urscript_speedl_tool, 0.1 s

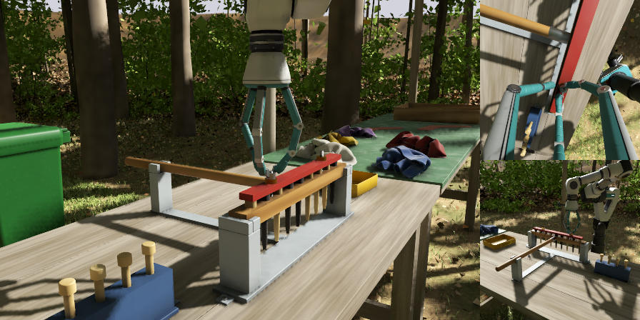R 47 177 751, 0 100 0, 67 0 -74, 25, tips 0 -19 199, 17 11 200, -17 6 199. Base. Camera 369, 0 21 98, 100 1 0

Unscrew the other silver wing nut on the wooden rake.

speedl(in_tool([-0.011, -0.003, -0.004, 0.00, 0.00, -1.12]), a=5)
rq_move(218)
set_thumb([0.000, 0.000, 0.000])
set_index([0.000, 0.000, 0.000])
set_middle([0.000, 0.000, 0.000])
set_base([0.000, 0.000, 0.00])
